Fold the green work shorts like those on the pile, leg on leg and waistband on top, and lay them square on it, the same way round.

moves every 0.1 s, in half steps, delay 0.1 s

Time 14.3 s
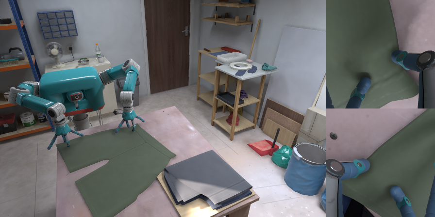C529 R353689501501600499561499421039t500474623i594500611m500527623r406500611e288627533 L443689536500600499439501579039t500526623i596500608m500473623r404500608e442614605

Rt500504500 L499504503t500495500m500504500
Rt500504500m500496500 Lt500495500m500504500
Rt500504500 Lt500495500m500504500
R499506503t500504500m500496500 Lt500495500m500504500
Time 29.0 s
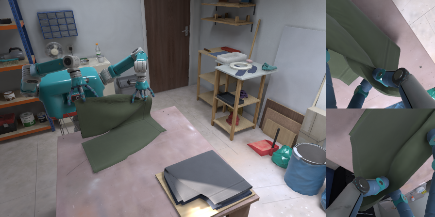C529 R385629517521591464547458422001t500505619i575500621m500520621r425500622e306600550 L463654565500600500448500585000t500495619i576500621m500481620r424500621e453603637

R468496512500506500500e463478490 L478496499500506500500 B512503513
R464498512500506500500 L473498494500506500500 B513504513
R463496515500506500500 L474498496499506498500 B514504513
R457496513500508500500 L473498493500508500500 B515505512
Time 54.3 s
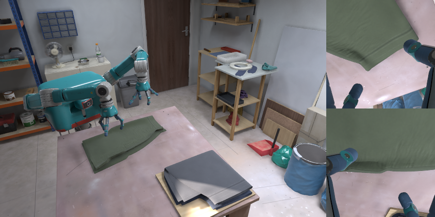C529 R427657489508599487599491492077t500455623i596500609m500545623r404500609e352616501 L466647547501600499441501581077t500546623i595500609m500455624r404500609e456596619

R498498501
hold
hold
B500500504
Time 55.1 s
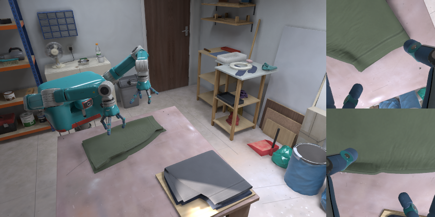C529 R430658492508599488600492496077t500455623i596500609m500545623r404500609e354616502 L467647551500600500439500579077t500546623i595500609m500455624r404500609e455596623

R501498502 B495503545
L503500501 B494504552
B494506560
R499496503 B493507567
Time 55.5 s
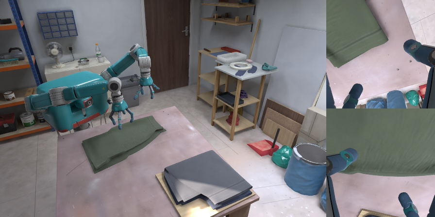C529 R440658505509599489599492508077t500455623i596500609m500545623r404500609e363616505 L470648568500600500430500571077t500546623i595500609m500455624r404500609e449596637

B492510572
L499496503500498500500 B493511583
R501498502 B494512591
R502498504 B495514595
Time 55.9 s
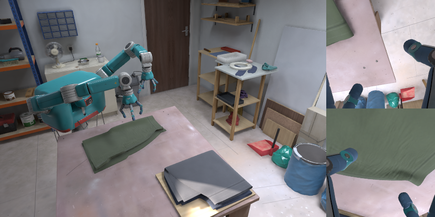C529 R451657526511599491596491525077t500455623i596500609m500545623r404500609e376616513 L470647593500600500418500558077t500546623i595500609m500455624r404500609e437596658

B495515595
L500498500 B495518592
R501498497500500500500 B493521590
B492523590
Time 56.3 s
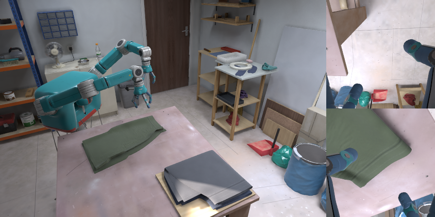C529 R464657558513599494587492549077t500455623i596500609m500545623r404500609e394616526 L465647628500600500406500535077t500546623i595500609m500455624r404500609e417596682

B492526591
L500498500 B492529594
B492532586
B492535580
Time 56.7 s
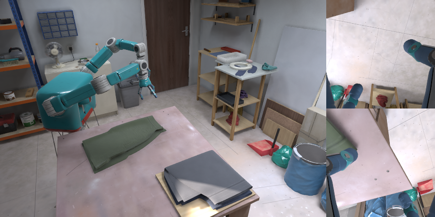C529 R468657589514599497573492568077t500455623i596500609m500545623r404500609e408616542 L453647657500600500401500512077t500546623i595500609m500455624r404500609e394596698

B493537577
L501498502 B493540569
B493543556
R502496495 B493546546
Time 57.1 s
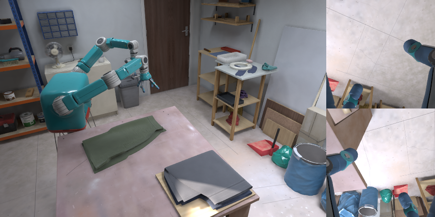C529 R466657618514599500557492582077t500455623i596500609m500545623r404500609e418616559 L437647681500600500400500490077t500546623i595500609m500455624r404500609e370596709

B493548544
B494550536
L502498499 B494552525
R499498498 L501498497500502500500 B495553512
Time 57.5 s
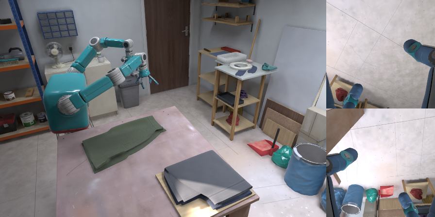C529 R463657634514599502546492589077t500455623i596500609m500545623r404500609e423616570 L425647693500600500403500478077t500546623i595500609m500455624r404500609e356596712

L500498496 B495554503
R497496497 B501555500
L497496499 B515555497
B531555486
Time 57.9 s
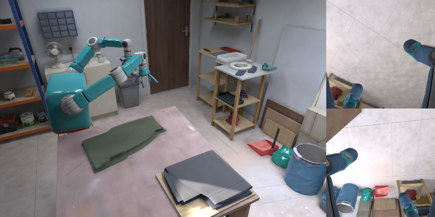C529 R462657640514599503542491591077t500455623i596500609m500545623r404500609e425616574 L422647697500600500403500474077t500546623i595500609m500455624r404500609e352596713

B540553480
Re497496497 B543552479
R492492497 B540552478
L494492496 B530551477
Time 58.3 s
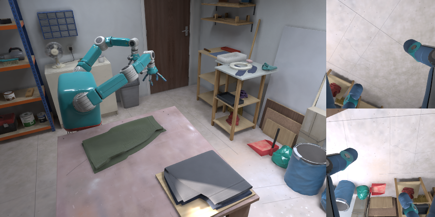C529 R479658649514599503540492591077t500455623i596500609m500545623r404500609e442616582 L438648706500600500404500473077t500546623i595500609m500455624r404500609e367597720

B515551476
B503551472
B498551466
R499496494 B496549474
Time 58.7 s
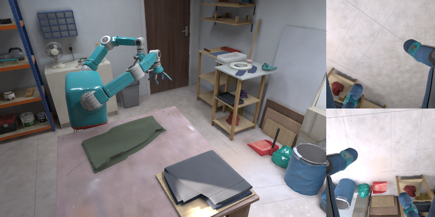C529 R489657645514599502546492589077t500455623i596500609m500545623r404500609e448615579 L451647704500600500402500478077t500546623i595500609m500455624r404500609e383597722

B497547475
B498546458
B498546438
R503496492 L502498490 B497543431
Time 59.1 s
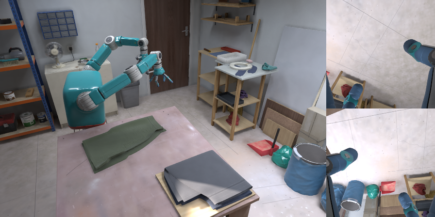C529 R491657637514599501551492586077t500455623i596500608m500545623r404500609e446615575 L458647699500600500401500484077t500546623i595500609m500455624r404500609e389597721

B496540436
R497498503 B497537434
B498534433
B499531425
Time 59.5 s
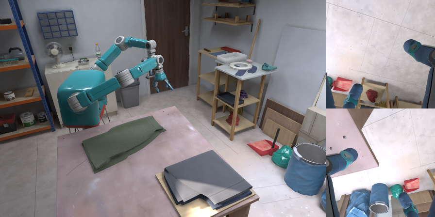C529 R493657605514599498569491571077t500455623i596500608m500545623r404500609e434615553 L475647672500600500400500508077t500546623i595500609m500455624r404500609e416597710

R502498499500502500500 L502498499 B499529417
B499526420
B500522428
L499498503 B501518434
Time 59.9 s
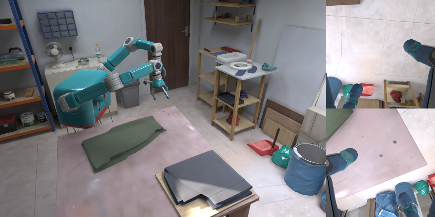C529 R489657577514599495583491554077t500455623i596500609m500545623r404500609e422615541 L485647647500600500404500529077t500546623i595500609m500455624r404500609e434597697

B501516435
B501514440
B501511453
B501509464
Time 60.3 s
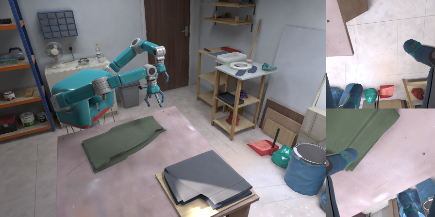C529 R481657554512599493592491538077t500455623i596500609m500545623r404500609e408615531 L490647623500600500411500546077t500546623i595500609m500455624r404500609e449597682

L498498505 B501507475
R498496501 B501506486
R498496505500498500500
L497496503
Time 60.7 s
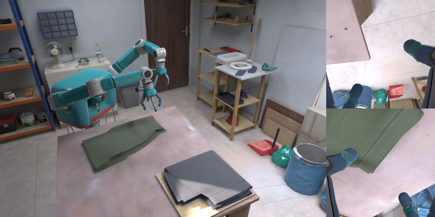C529 R477658545512599492595492531077t500455623i596500609m500545623r404500609e402615527 L491648614500600500415500553077t500546623i595500609m500455624r404500609e454597676

hold
hold
hold
hold
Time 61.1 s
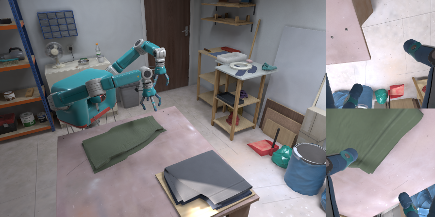C529 R476657545512599492594492532077t500455623i596500609m500545623r404500609e402615528 L491647614500600500415500553077t500546623i595500609m500455624r404500609e454597676

hold
R484496479500498500500t500508500m500492500 L492498497500496500500 B500500500
R469498457501496502500t500512500m500488500 L487498495500492500500
R460498441501494502500t500512500m500488500 L481496491500488500500
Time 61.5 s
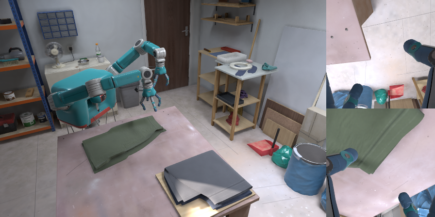C529 R474657542511599492594492533070t500459623i596500609m500542623r404500609e399615522 L490648613500600500414500551077t500546623i595500609m500455624r404500609e454596676

R459498439502494504500t500512500m500488500 L480496489500488500500
R459498438502494504500t500504499m500494499 L480500489500486500500
R455500435502492504500t500515495i497500503m500479493r503500503e458496436 L476502487500486500500
R452500432502492504500t500502500i501500500m500497500r499500500e455494439 L473500484500486500500
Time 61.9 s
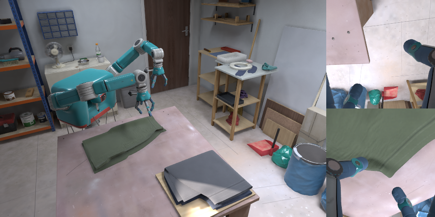C529 R467658531510599493593493536047t500470623i596500609m500531623r404500609e394614511 L487648611500600500410500544077t500546623i595500609m500455624r404500609e453595675

R453502429502492504500t500512496i498500502m500484494r502500502e454498442 L472502482500484500500
R453504429502492504500t500496502i501500499m500506503r499500499e456504445 L471504480500484500500
R453506429502492504500t500496502e455508448 L470504476500484500500
R453504431502492504500e455506454 L468504473500482500500
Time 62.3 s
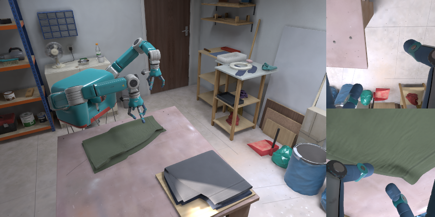C529 R457659516508600495591495542025t500480620i594500610m500518619r405500610e384614498 L481649607500600500406500534077t500546623i595500609m500455624r404500609e452594673

R454504433502492504500 L465506472500482500500
R455508435502490505500 L463508471500482500500
R458510436502490505500 L463506471498482501500
R462510440502490504500 L462508469498482501500
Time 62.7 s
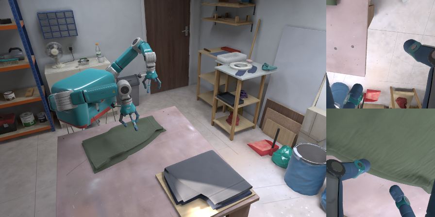C529 R447661501505600497588497548040t500473623i595500610m500527623r405500610e374616489 L474651601500600501402500521077t500546623i595500609m500455624r404500609e451592669

R464510444502490504500 L461508467500482500500e487488471
R465512448502492504500 L463508466500482500500e485488467
R466514449502492504500 L463508466500482500500
R469514455502492504500 L462512469500480500500
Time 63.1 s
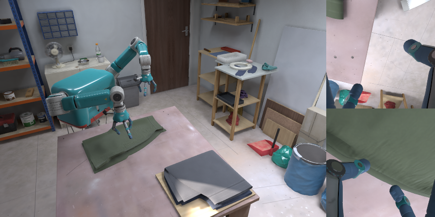C529 R439664489502600499584498554040t500473623i595500610m500527623r405500610e367618483 L467653593500600500400500507077t500546623i595500609m500455624r404500609e448590663

R473514460502494504500e479506488 L461512467500480500500
R477520464e480504489 L462510464500478500500
R479528468 L464512464500476500500
R481536471 L464514464498476501500
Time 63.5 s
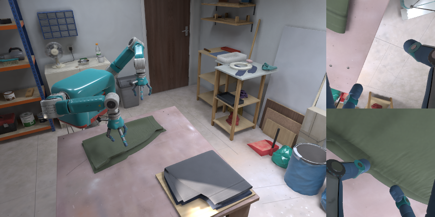C529 R434668480500600501582500557040t500473623i595500610m500527623r405500610e362620480 L459656586500600500400500492077t500546623i595500609m500455624r404500609e446589656

R481540473 L464516464498476501500
R484538479 L465514465500478500500
R485536482 L467514466500480500500e478498462
R489536485 L470512467500482500500
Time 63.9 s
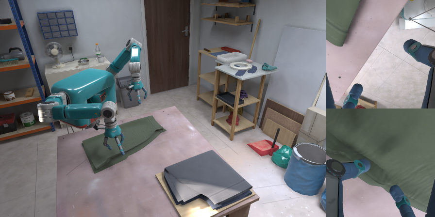C529 R430678474500600500582500557040t500473623i595500610m500527623r405500610e357625476 L451660577500600500404500473077t500546623i595500609m500455624r404500609e441588645

R492532486 L474510472499486498500
R494518492 L482506484499492498500
hold
hold
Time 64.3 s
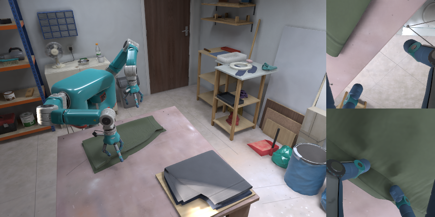C529 R429684471500600500582500557040t500473623i595500610m500527623r405500610e356627475 L446662572500600500407500464077t500546623i595500609m500455624r404500609e439588641

hold
R504498494
R508502488
R510504484
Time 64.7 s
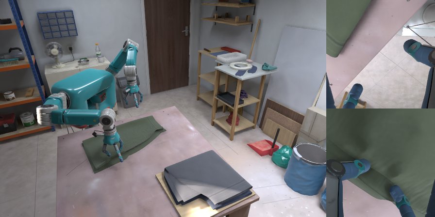C529 R429684470500600500582500557040t500473623i595500610m500527623r405500610e357627476 L446662572500600500407500464077t500546623i595500609m500455624r404500609e439588641

R513504481
R515506480497500499500
R513506481
R510506484
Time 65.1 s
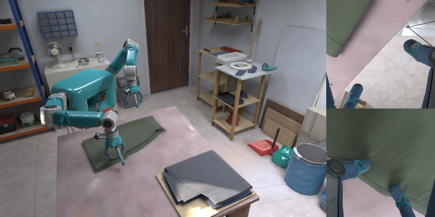C529 R432685466500600500582500557040t500473623i595500610m500527623r405500610e360629476 L446662572500600500407500464077t500546623i595500609m500455624r404500609e439588641

R509504485500500500500
R505502491
hold
hold
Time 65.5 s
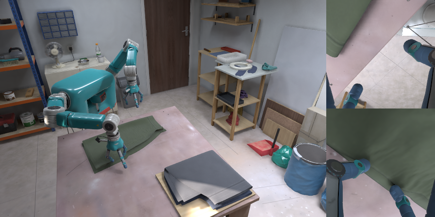C529 R434687463500600500582500557040t500473623i595500610m500527623r405500610e363630477 L446662572500600500407500464077t500546623i595500609m500455624r404500609e439588641

hold
hold
R498498501
R498500501
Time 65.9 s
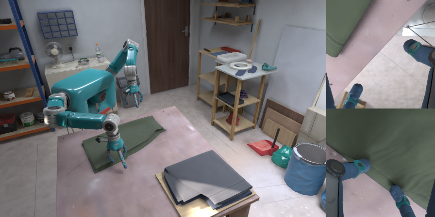C529 R434687463500600500582500557040t500473623i595500610m500527623r405500610e363630477 L446662572500600500407500464077t500546623i595500609m500455624r404500609e439588641

R498502501
hold
R498500501
R498500501
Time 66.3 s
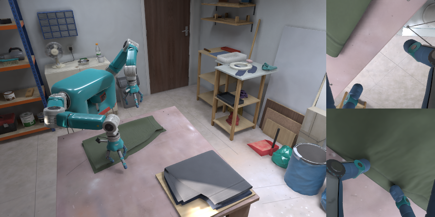C529 R434688463500600500582500557040t500473623i595500610m500527623r405500610e363631477 L446662572500600500407500464077t500546623i595500609m500455624r404500609e439588641

R498502501
hold
hold
hold
